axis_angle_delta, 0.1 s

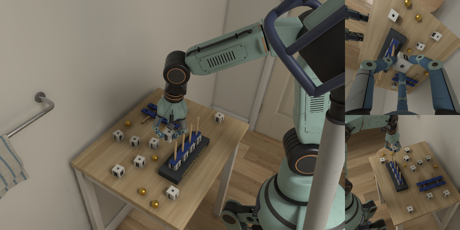R 380 107 211, 8 0 -100, 99 -14 8, 33, tips 0 -23 146, 22 12 146, -23 12 146. Base. Camera 101 727 880, 30 -69 -66, -91 -42 3

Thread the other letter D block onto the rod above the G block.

position: -1.9 -0.8 -0.1; rotation: -0.30 0.95 -0.02 0.6; gripper: 1.8; thumb: 0.0 0.2 -0.1; index: -0.4 -0.1 -0.1; middle: 0.5 -0.2 -0.2
